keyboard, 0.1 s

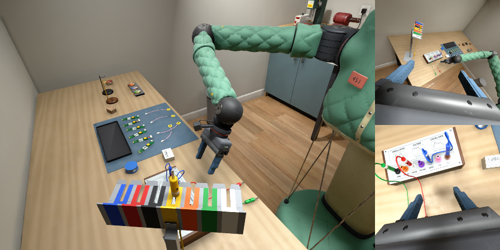R 27 569 567, -40 90 -20, -44 1 90, 76. L 367 86 215, -77 54 35, 27 -22 94, 110. Camera 1453, -4 58 82, 100 6 0

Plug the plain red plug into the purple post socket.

R> d8 f3 s2 i2 l4
